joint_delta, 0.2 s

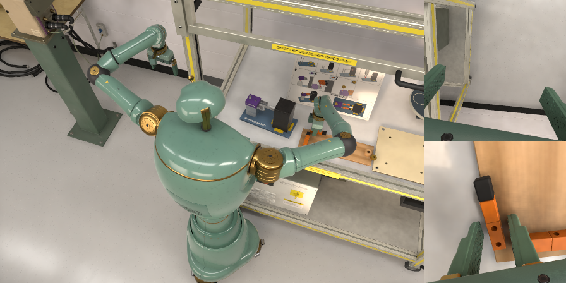R joints 85 49 -103 84 -118 83 92, 501 -320 14, 0 0 -100, -98 -19 -1, 29. L joints 154 76 -132 115 153 -125 80, 350 396 289, 0 0 -100, 0 100 0, 110. Torso joints 428. Base. Camera -585 -421 1539, 45 29 -84, 45 -89 -7

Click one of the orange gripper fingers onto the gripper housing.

R499499500498501500499478 B500500500
